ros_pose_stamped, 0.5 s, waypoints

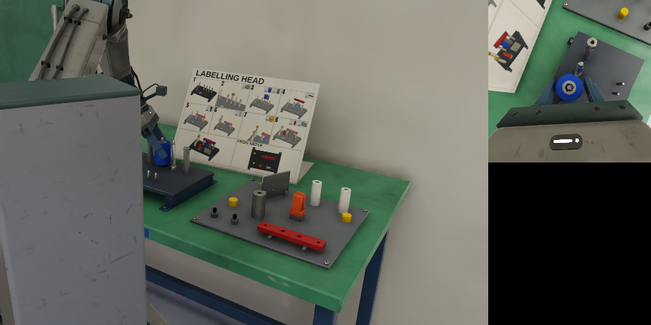R 463 -448 78, -32 -42 -85, -79 61 0, 56. Base. Camera -563 118 497, 72 -60 -36, -62 -78 5
pose: {position: {x: 0.4630, y: -0.4481, z: 0.0780}, orientation: {x: 0.426, y: -0.862, z: 0.123, w: 0.246}}
gripper: {position: 0.0556}
base: {forward: 0.0000, left: 0.0000, turn_left: 0.000}

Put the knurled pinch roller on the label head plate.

pose: {position: {x: 0.4630, y: -0.4482, z: 0.1088}, orientation: {x: 0.431, y: -0.861, z: 0.123, w: 0.241}}
base: {forward: 0.0007, left: 0.0000, turn_left: 0.001}
